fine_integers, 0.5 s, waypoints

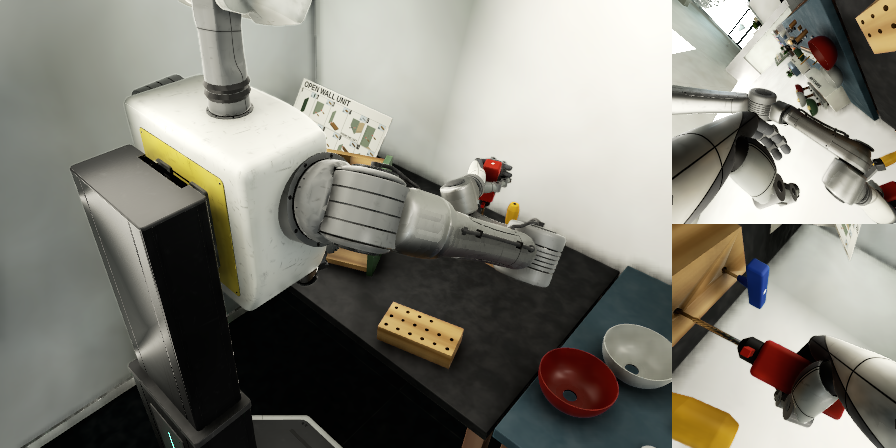R 813 -106 981, 85 -49 -17, 50 86 2, 0, tips 18 43 129, 23 57 132, 6 50 130, -12 57 129. L 395 -78 1053, 99 -7 13, 8 99 -15, 44, tips 14 -21 134, 25 -81 136, 6 -81 135, -11 -82 131. Base. Camera -346 -609 1736, 56 55 -61, 70 -71 0
81345,-10576,98084,4750,16871,-3661,0,1783,4312,12866,2272,5714,13153,629,4955,13044,-1166,5658,12898,39481,-7784,105290,-600,14400,-1763,4399,1362,-2060,13443,2530,-8089,13561,635,-8070,13540,-1136,-8154,13134,0,0,0

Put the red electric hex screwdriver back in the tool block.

81466,-10612,97195,4715,16803,-3670,0,1689,5939,12348,2179,4581,12726,605,4929,12988,-1113,5407,12879,39669,-7749,105166,-602,14417,-1766,4309,1374,-2038,13444,2556,-8091,13520,633,-8076,13536,-1142,-8208,13135,46,-17,2
